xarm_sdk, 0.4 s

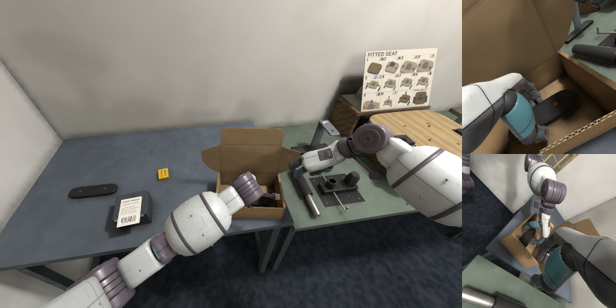R 656 -228 173, 37 4 -93, -13 99 -1, 35, tips 21 30 153, 30 85 154, 6 85 154. L 629 -20 23, 0 1 -100, -100 -6 -1, 54, tips 21 -18 152, 33 -92 154, 9 -93 154. Base. Head 5 44. Camera 146 7 741, 72 6 -69, 9 -100 0
right.set_servo_cartesian([656.0, -227.9, 172.6, -179.6, 21.9, -172.3])
right.set_gripper_position(250)
right.move_thumb(21.3, 30.1, 153.1)
right.move_index(30.0, 85.4, 154.3)
right.move_middle(5.9, 85.5, 154.3)
left.set_servo_cartesian([629.4, -19.6, 22.5, -179.7, 0.5, -86.7])
left.set_gripper_position(386)
left.move_thumb(20.8, -17.7, 152.5)
left.move_index(33.5, -91.6, 154.1)
left.move_middle(8.7, -92.5, 154.2)
base.move(0.0, 0.0, 0.0)
head.move(4.9, 44.0)

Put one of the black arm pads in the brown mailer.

right.set_servo_cartesian([657.4, -228.0, 173.2, -179.6, 21.9, -172.3])
right.set_gripper_position(251)
right.move_thumb(21.5, 30.2, 153.1)
left.set_servo_cartesian([628.4, -19.3, 36.2, -179.7, 1.1, -86.8])
left.set_gripper_position(445)
left.move_thumb(21.8, -14.5, 152.5)
left.move_index(33.5, -97.4, 154.6)
left.move_middle(8.8, -95.5, 154.2)
base.move(-0.1, 0.0, 0.0)
